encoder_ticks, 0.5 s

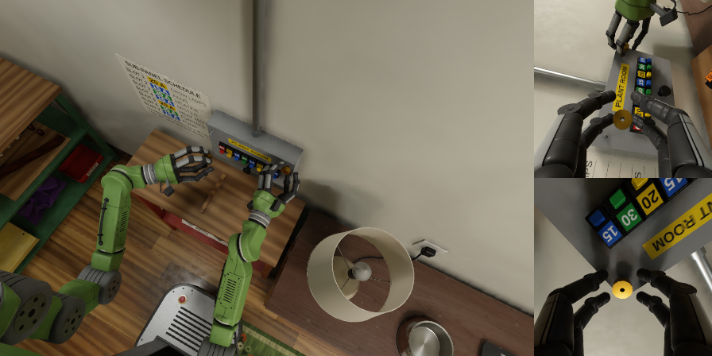R joints -12 -19 43 94 -16 -35 -23, 658 -126 1164, 100 0 0, 0 80 59, 38, tips 18 -27 147, 18 27 147, -18 27 146, -18 -27 147. L joints 14 -8 24 106 93 -78 -18, 582 98 1153, 70 -72 -4, -20 -13 -97, 19, tips 19 17 147, 18 -17 146, -18 -19 147, -18 18 147. Torso joints 760. Base. Camera 296 -211 1972, 36 14 -92, 45 -89 4
1909,1834,2533,3120,1870,1651,1786,38,18,-27,147,18,27,147,-18,27,146,-18,-27,147,2205,1956,2320,3258,3101,1161,1848,19,19,17,147,18,-17,146,-18,-19,147,-18,18,147,760,0,0,2048

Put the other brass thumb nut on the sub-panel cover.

1909,1833,2533,3122,1869,1651,1786,38,18,-27,147,18,27,147,-18,27,146,-18,-27,147,2228,2034,2281,3192,3202,1149,1658,18,19,17,147,18,-17,147,-18,-6,143,-18,5,142,760,0,0,2048
